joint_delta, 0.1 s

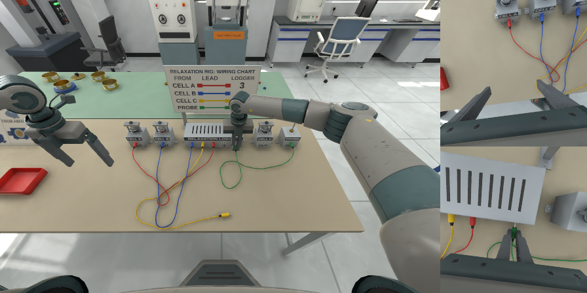R joints 78 19 -94 79 -100 81 -119, 666 -76 867, -1 0 -100, 0 -100 0, 13. L joints -33 117 17 121 101 -63 40, 464 449 1027, 0 0 -100, 0 -100 0, 128. Torso joints 765. Base. Head 0 49. Camera 134 2 1487, 66 0 -75, 0 -100 0

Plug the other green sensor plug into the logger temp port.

R500495501484502499489488 B500500500
